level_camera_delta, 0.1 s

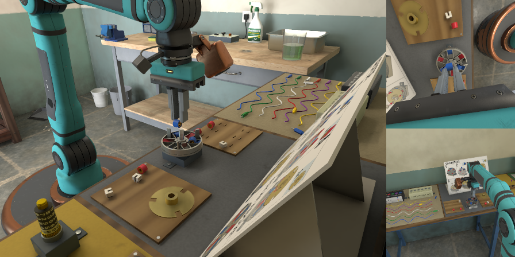R -38 256 575, 0 100 1, -83 0 55, 13. Camera 371, -1 45 89, 100 3 0

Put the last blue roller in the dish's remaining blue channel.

R490513492499510500496
